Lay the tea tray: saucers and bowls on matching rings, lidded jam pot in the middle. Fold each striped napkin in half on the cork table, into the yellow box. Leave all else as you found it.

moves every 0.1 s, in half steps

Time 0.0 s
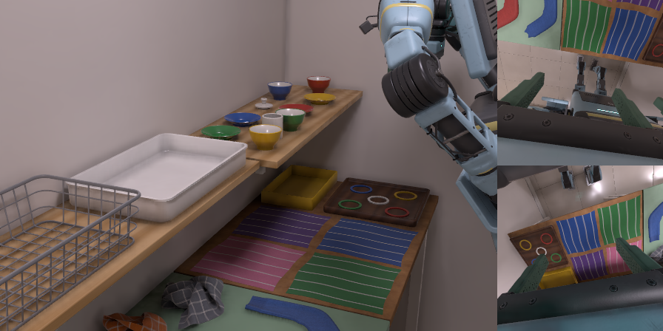C519 R620588661500600501455501411110e658557723 L588579608500600501544500590110e580561542

hold
B502502505
B506506518
B512512534
B517517549
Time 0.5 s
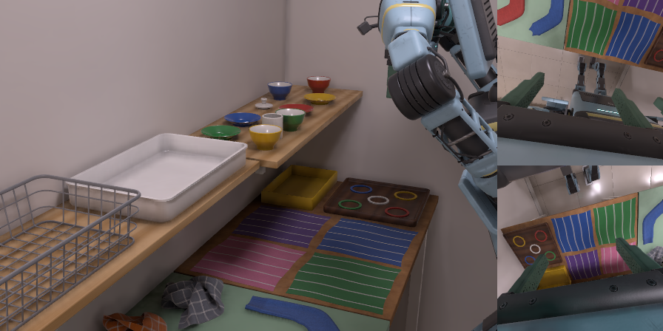C519 R615588657499600501460500409110e649557721 L586579603499600500540500592110e581561535

B520521560
B522523565
B522523564
B520521559
B516518549
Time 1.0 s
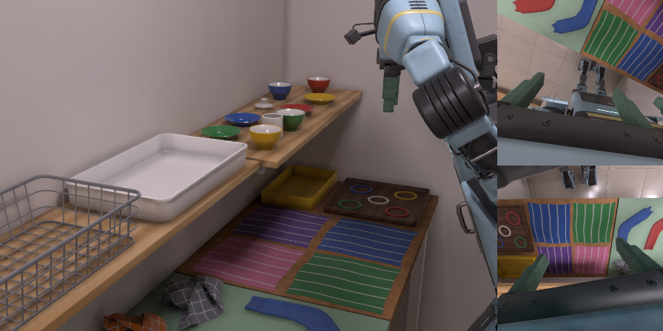C519 R589588632500600501484501401110e610557704 L574579572500600501515499599110e587561508

B511512535
B505506518
hold
hold
hold
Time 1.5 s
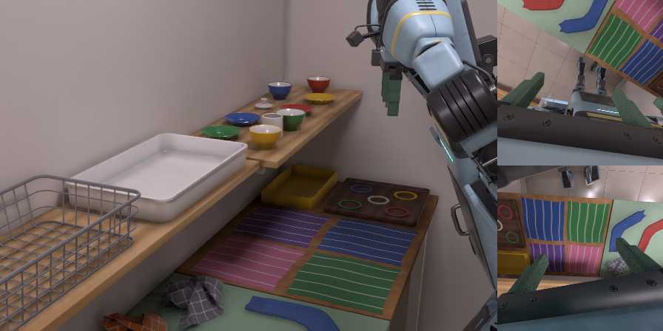C519 R587588627499600501488500401110e600557698 L575579566499600500511500599110e590561500

hold
hold
hold
hold
hold
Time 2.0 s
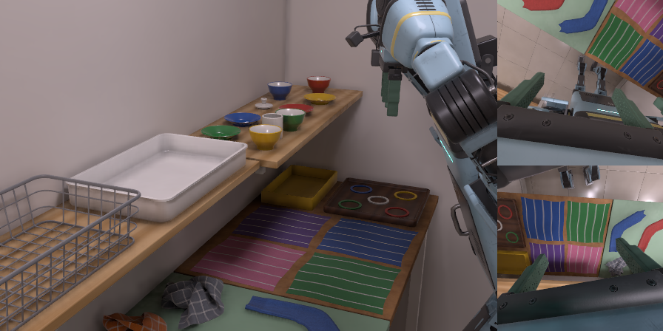C519 R586588626499600501488500401110e600557698 L574579566500600500511500599110e590561501

R500500502500502500500
R499500504500506500500
R496498513498516502500
R495496521498524502500
R493494527499532504500
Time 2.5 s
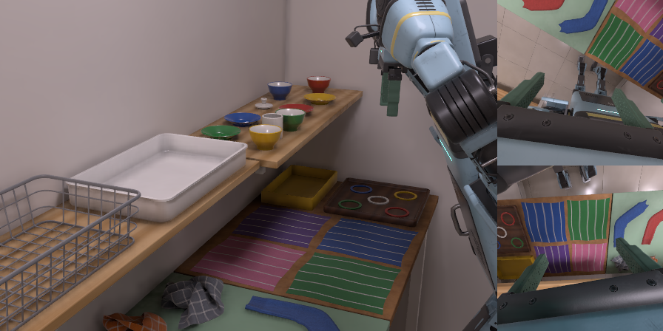C519 R585588629498600500478500403110e602557700 L574579566500600500511500599110e590561500

R494496529499534504500
R492496529499534504500
R492494529499536504500
R494494529497536504500e509508525
R494496529497534504500
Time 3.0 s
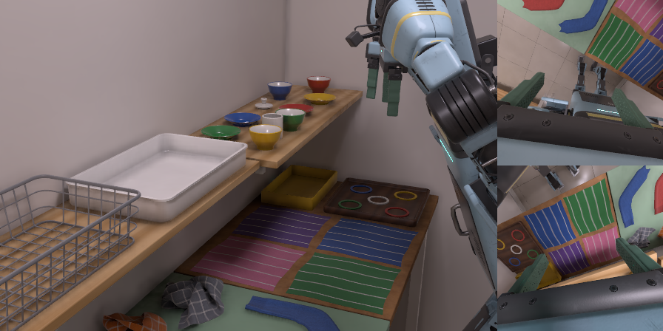C519 R584586638493600499444495417110e607557707 L574579566500600500511500599110e590561500

R492496529498534502500
R492494531498536502500
R494494529499536504500
R494496529499534504500e512506519
R492496529499534504500e504512520
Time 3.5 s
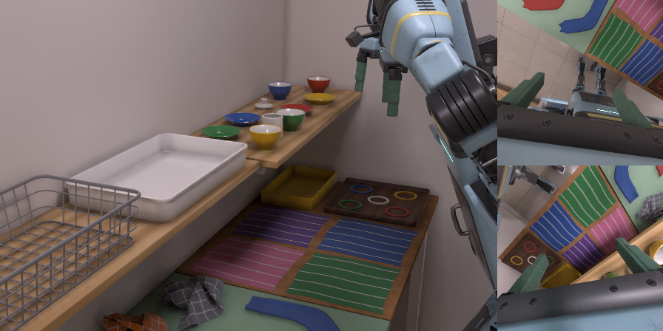C519 R582585646490599499420491441110e611558713 L574579566500600500511500599110e590561500

R492496531499536504500e508510519
R492494531499536504500
R494494531499534504500
R494494529499534504500
R494496529498536502500
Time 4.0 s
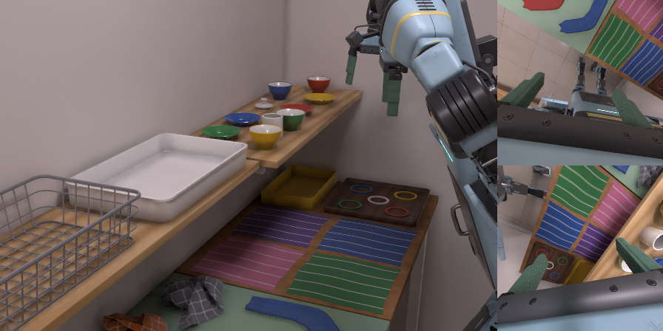C519 R580584654486599502405487471110e615560718 L574579566500600500511500599110e590561501

R492496529496536502500e504512516
R492494531497534504500e502514516
R492496531499534504500e510506513
R494494529499534504500
R494494529499536504500
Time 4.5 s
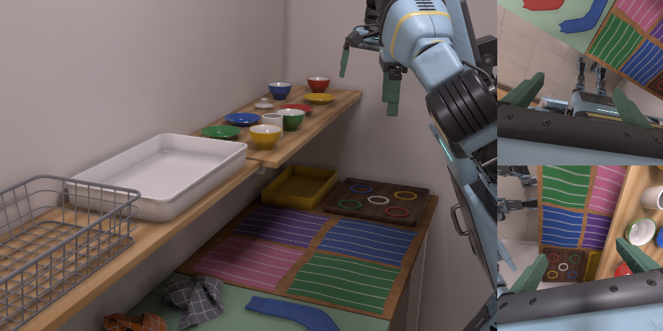C519 R578582662484599504401483501110e617562722 L574579566500600500511500599110e590561501

R494496531499536504500
R494496531499534504500
R492496531499534504500
R492496531499534504500e501512512
R492496531497534504500
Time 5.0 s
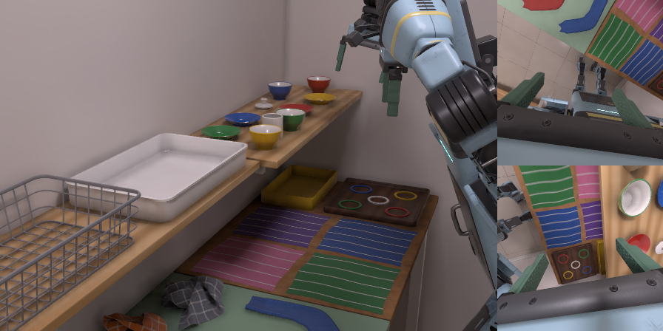C519 R576581671481598508409480537110e620563725 L574579566500600500511500599110e590561501

R486500532495534507500
R480504533493534509500
R476506533493532511500
R474508534491532511500
R472510534491532511500
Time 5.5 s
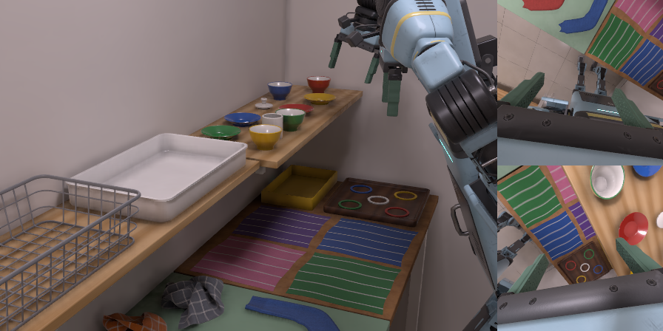C519 R570583681475597508428476565110e623567730 L574579566500600500511500599110e590561501

R472510534492532513500
R472508534492532513500e502526520
R474508535492532513500e498528518
R472510536492532513500e506522517
R472510536492530513500
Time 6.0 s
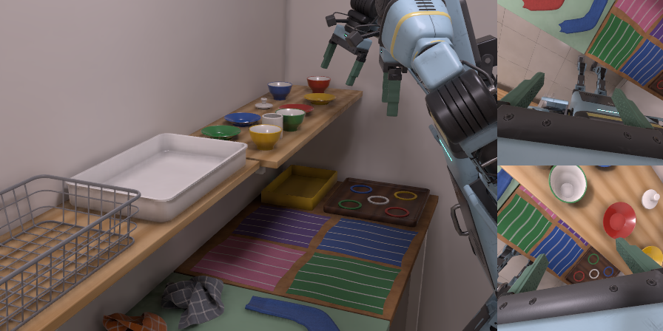C519 R562585690466593509454475585110e624573734 L574579566500600500511500599110e590561501

R474508535489530511500
R474508535489532511500
R472508536492532513500
R472508536492532513500
R474508535492532513500e497522510
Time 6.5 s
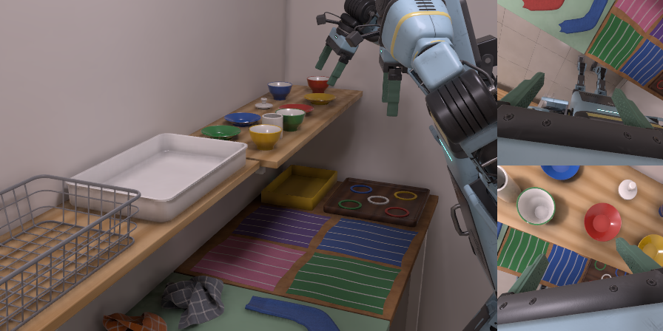C519 R555587700458590512485480597110e626577738 L574579566500600500511500599110e590561501

R474510535491532511500
R474510535491532511500
R474508535492532513500
R474508535492532513500
R472508538492532513500
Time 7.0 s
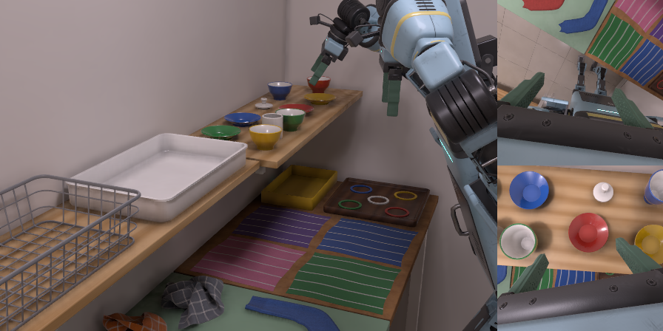C519 R549590709453586518514487598110e626582740 L574579566500600500511500599110e590561501

R472508538492532513500
R474508535492530513500
R478508533491528511500
R480508531491526509500
R486504520495518507500
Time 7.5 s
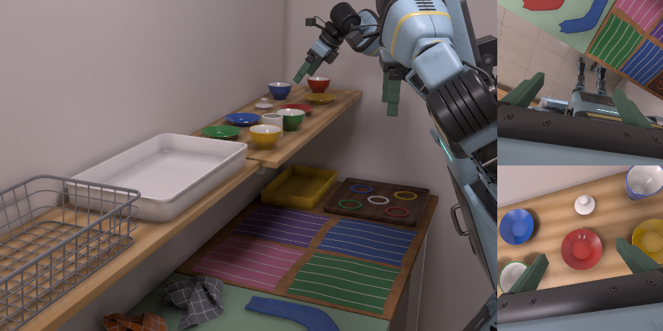C519 R542592719449583524541499591110e626585741 L574579566500600500511500599110e590561501

R493502509499508504500
R498500502
hold
hold
R500502500
R500506500
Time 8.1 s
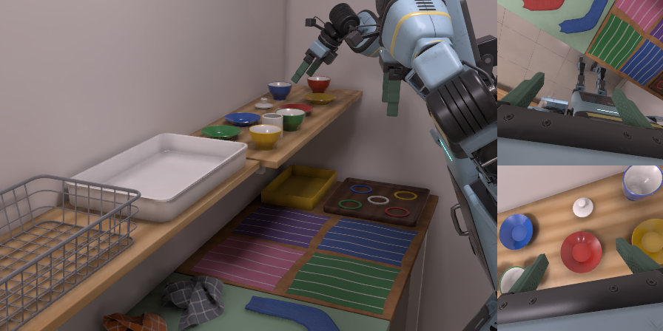C519 R541592720449582526545500589110e626585741 L574579566500600500511500599110e590561501

R500518498
R501530496
R501540494500502500500
R501546492e507514507
R499550492e509512507
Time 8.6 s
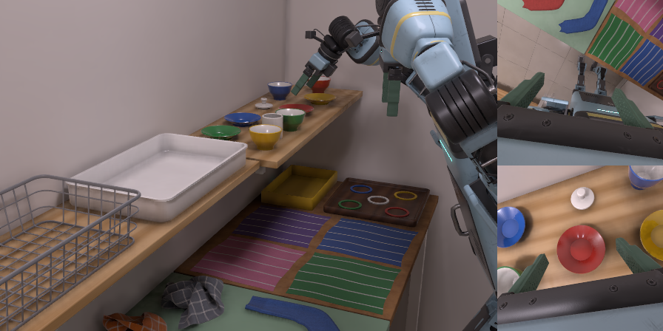C519 R541602718449582526545500589110e627589743 L574579566500600500511500599110e590561501

R499546494
R501542494
R501536496
R500522498
R500510498
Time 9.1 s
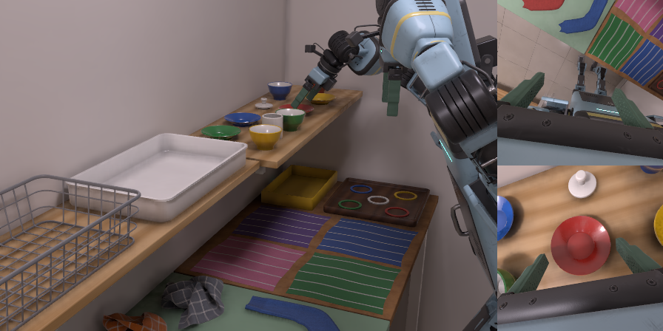C519 R541611717449582526545500589110e628592745 L574579566500600500511500599110e590561501

hold
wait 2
R500502500
R500506500
R500516500
R500522500
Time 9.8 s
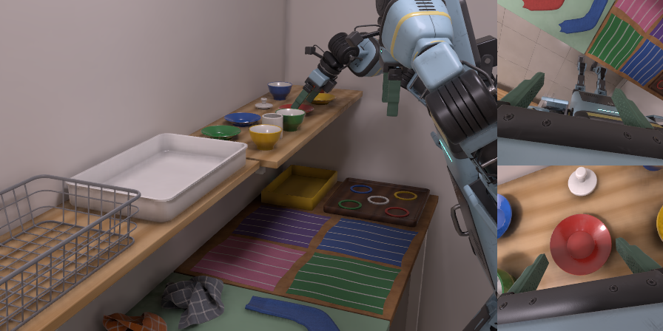C519 R541613717449582526545500589110e629593745 L574579566500600500511500599110e590561501

R500526500500500498500
R500524502
R496516502
R492508503
R488504503
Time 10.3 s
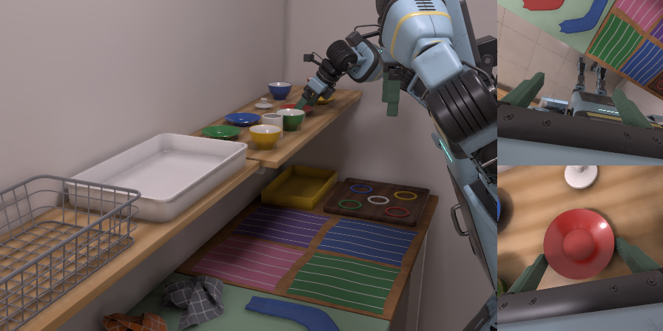C519 R541618718449582526545500589110e629595745 L574579566500600500511500599110e590561501

R489502505
R489500505
R489500505
R491500505
R491500505
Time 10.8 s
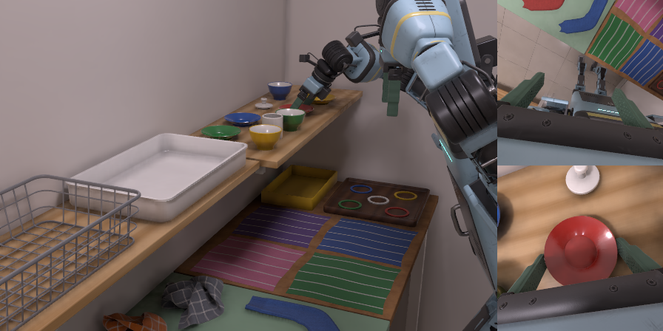C519 R538618719450582526545500589110e627595745 L574579566500600500511500599110e590561501

R492500503
hold
hold
hold
R500500500500498500495
hold
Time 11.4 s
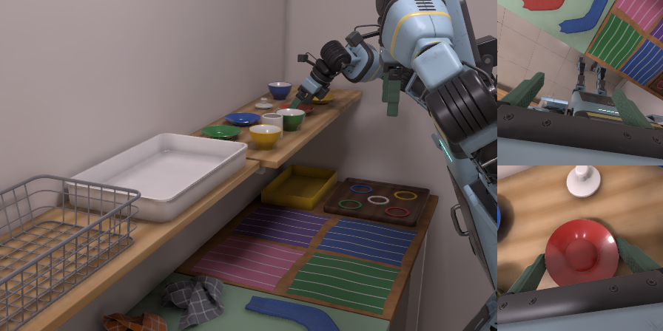C519 R537618719449582526545500589110e627595745 L574579566500600500511500599110e590561501

R500500502500500500495
R500500502500502500495
R500500500
R500500500500500500495
hold
hold
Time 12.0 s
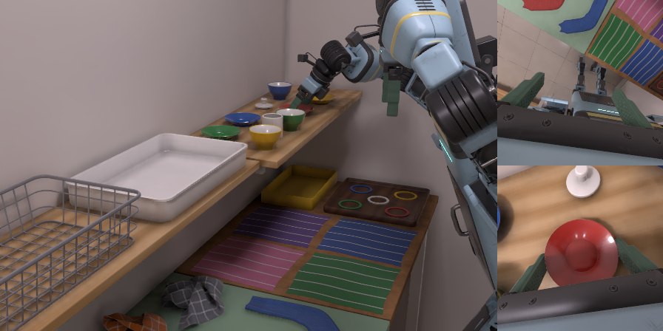C519 R537618720449582526545500589105e627595745 L574579566500600500511500599110e590561501

R500498500
R500492498
R502480498
R506468497
R512464499500498502500
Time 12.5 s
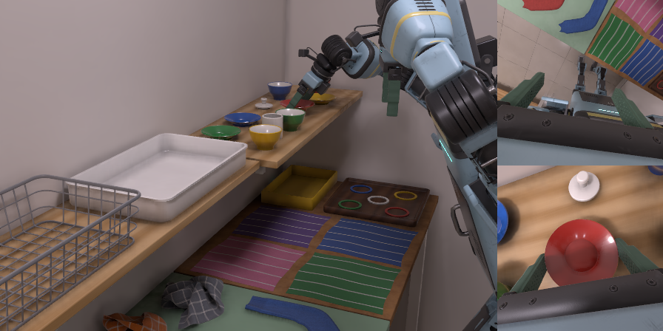C519 R537613719449582526545500589105e626594744 L574579566500600500511500599110e590561501

R522466501500496502500e521488503
R541478509500494500500
R560490513500492500500
R573500517500492500500
R577502517498492500500
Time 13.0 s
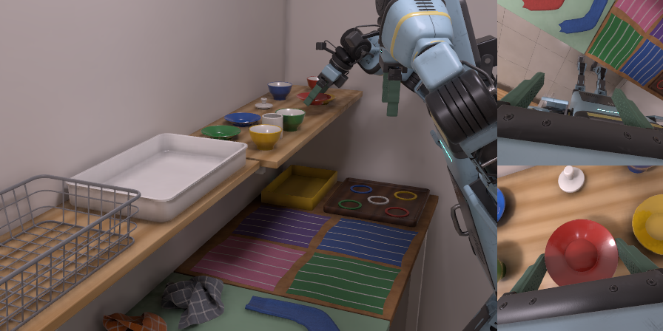C519 R552610722447582522539500592105e637596748 L574579566500600500511500599110e590561501

R577502517500490500500
R577500517500490498500
R575500517500490498500
R575500517500490500500
R575500517500490500500
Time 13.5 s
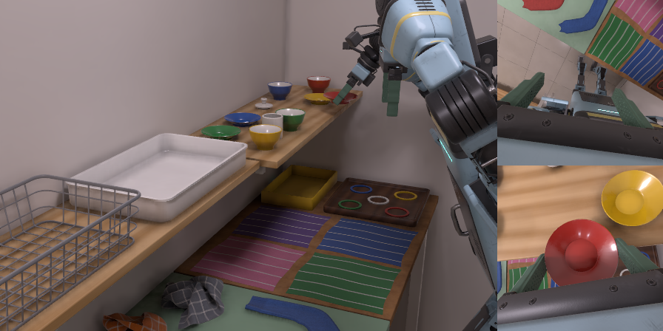C519 R573610726445582517530500595105e654608751 L574579566500600500511500599110e590561501

R577502517500490498500
R577502517500492498500e564538494 Le500500500
R573504517500492500500e567534490
R565518516500490500500e571536487
R554532515500490500500
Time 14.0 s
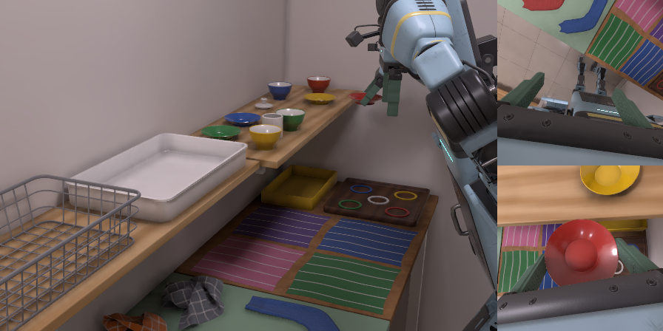C519 R593613731444582512521500598105e672620749 L574579566500600500511500599110e590561500

R544552517500490498500
R534562518500488500500
R532570516500488500500e568556463
R532568516500490500500e561558460
R532566516500490500500
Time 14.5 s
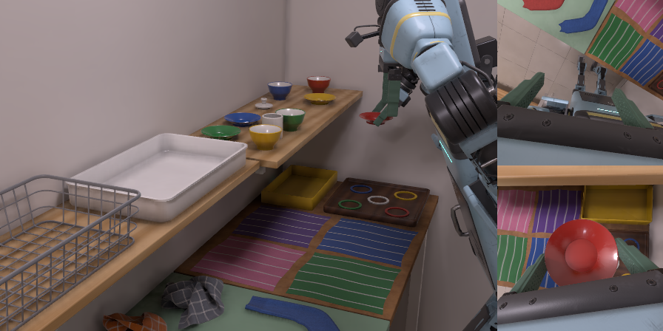C519 R602631735443582506511500599105e691634740 L574579566499600500511500599110e590562501

R532568516500490500500
R534570516500490500500e552548447
R534568516500488500500e542544448
R532568514500488500500e544540446
R532570512500490500500e536534447
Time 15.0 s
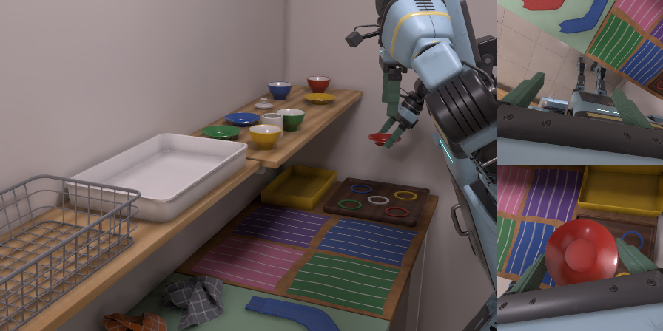C519 R611650739442582499499500600105e705646725 L574579566500600500511500599110e590561500

R527570505500492500500e532534448
R522570497500494500500e528528450
R517556494500494500500e525512461
R511544493e537464477
R509538493500496500500e549414490
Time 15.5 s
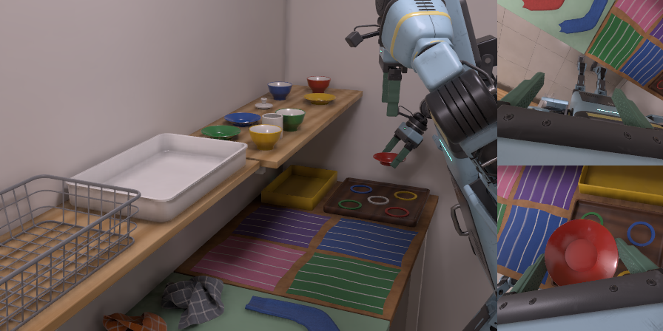C519 R616667738443582496494500600105e714648714 L574579566500600500511500599110e590561500

R511540491e547398492
R513552490500496500500e536398496
R517568488500494500500e526418495
R519574488500494500500e512452497
R519574488500494500500e504468501
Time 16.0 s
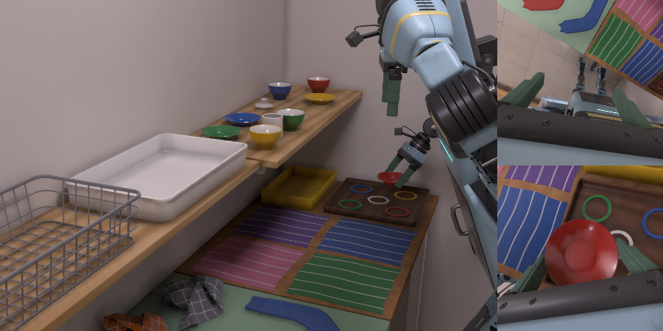C519 R620683735443582493489500599105e722626712 L574579566500600500511500599110e590561501

R517570488500494500500e498462512
R515560488500496500500e494462517
R511538493500498500500e492472515
R506518497e493482511
R502506498e495490507
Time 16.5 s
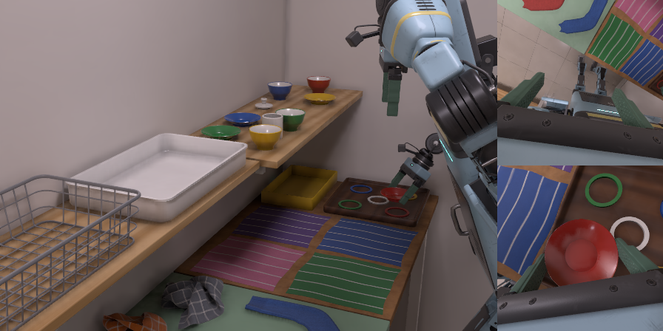C519 R623695733443582491486500599105e721618716 L574579566500600500511500599110e590561500

hold
hold
hold
R500502500e497494504
R502506498e493486509
R501514496e493486511
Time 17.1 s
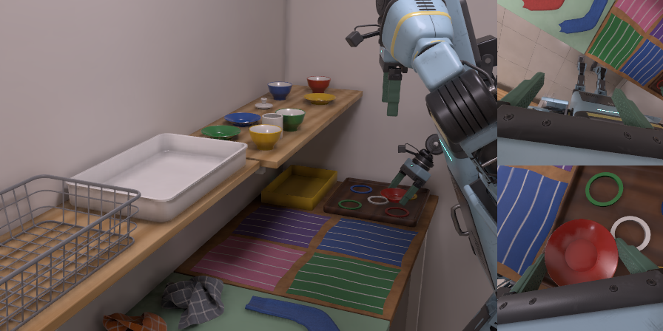C519 R623696732443582491486500599105e720616717 L574579566500600500511500599110e590561501

R503522492e490488513
R503526492502498498500e484484520
R503526492e479482525
R503524492e481484523
R501522492e484490518
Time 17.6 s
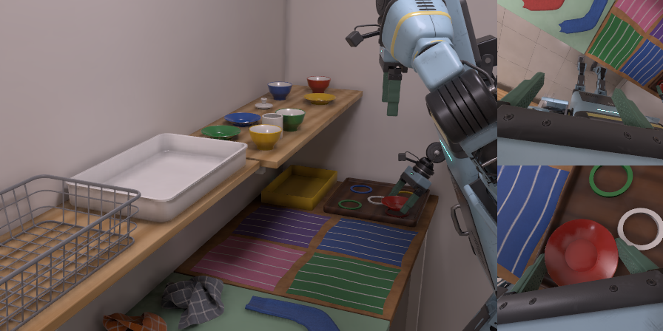C519 R623702730444582492485500599105e716612722 L574579566500600500511500599110e590561500

R501516496e488492514
R500512500e488492514
R500510500e486492514
R500510500e486492514
R500506500e487490512
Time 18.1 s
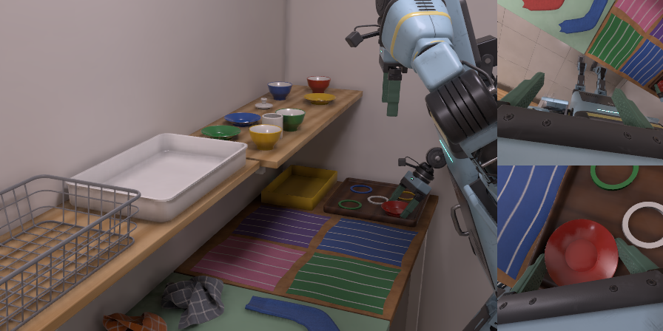C519 R624706730444582492485500599105e712610726 L574579566500600500511500599110e590561501

Re489490509
hold
hold
R502504500500500500510
hold
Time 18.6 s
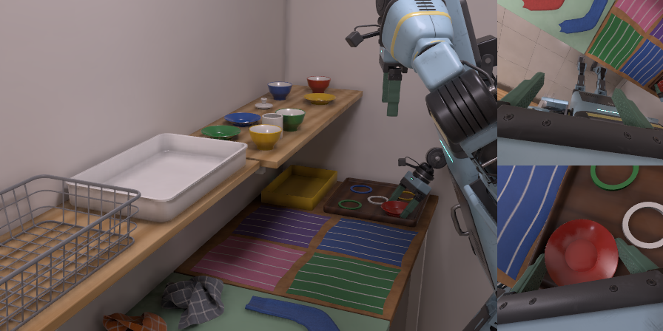C519 R623706730444582491485500599106e710608728 L574579566500600500511500599110e590561501

hold
hold
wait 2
R500498500
R498494500
R500486500
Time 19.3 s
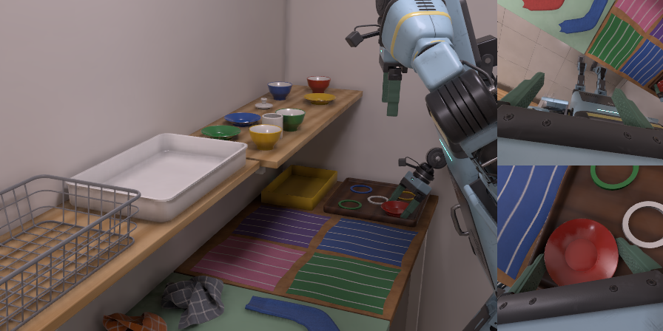C519 R623706730444582492485500599110e710608728 L574579566500600500511500599110e590561501

R500476500
R500470500
R498466500500502500500
R493454505500504500500
R489442511500506498500
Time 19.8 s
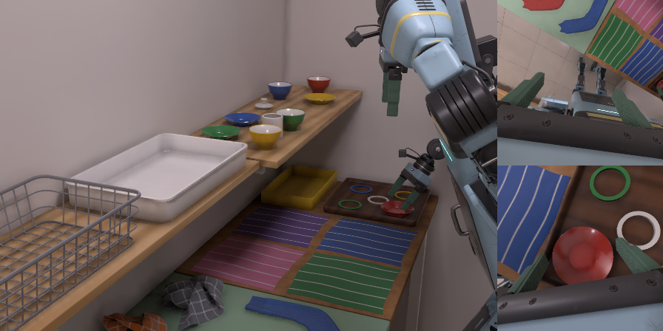C519 R623697730444582492486500599110e712602724 L574579566500600500511500599110e590561501

R486428516500508498500e513474478
R482420518500508498500e513474478
R480418521500510498500e508474483
R478418521500510498500e504476485
R478416521500510498500e502478488
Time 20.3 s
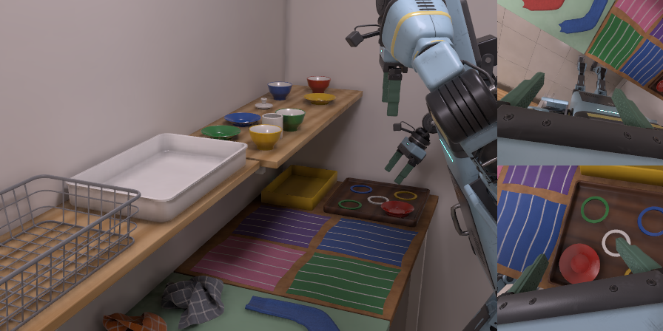C519 R619675735445584497495500600110e715595719 L574579566500600500511500599110e590561500

R478416519500510498500e501480490
R480416519500510498500e497480494
R478418519500510498500e494480499
R476418517500512498500e488478503
R471418514500512498500
